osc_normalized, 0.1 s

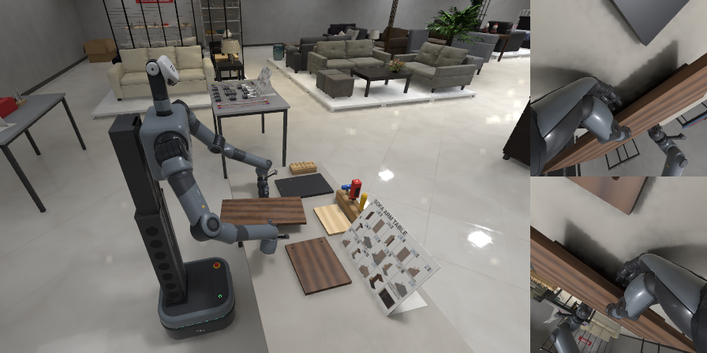R 465 -126 787, 18 97 14, 4 13 -99, 46, tips 17 15 123, 26 78 125, 6 78 125, -15 78 121. L 498 97 787, -18 -97 14, 3 13 99, 45, tips 17 -16 124, 26 -77 125, 6 -78 125, -15 -78 121. Base. Camera 216 -1145 1799, 18 81 -56, 97 -23 -1

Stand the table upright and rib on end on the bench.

[0.009, 0.049, 0.003, 0.000, 0.000, 0.000, 0.04, 0.000, 0.000, 0.000, 0.000, 0.000, 0.000, 0.000, 0.000, 0.000, 0.000, 0.000, 0.000, -0.010, -0.049, -0.003, 0.000, 0.000, 0.000, 0.06, 0.000, 0.000, 0.000, 0.000, 0.000, 0.000, 0.000, 0.000, 0.000, 0.000, 0.000, 0.000, 0.000, 0.000, 0.000]
